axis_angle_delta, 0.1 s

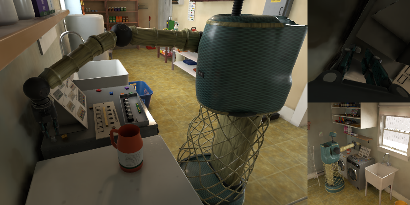R 967 40 67, 6 -20 -98, -95 -31 1, 29. Base. Camera 718 813 573, -26 -84 -47, -96 29 1

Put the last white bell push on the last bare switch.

position: 0.2 -0.3 -1.4; rotation: -0.38 -0.93 0.06 0.8
base: 0.0 0.0 0.0
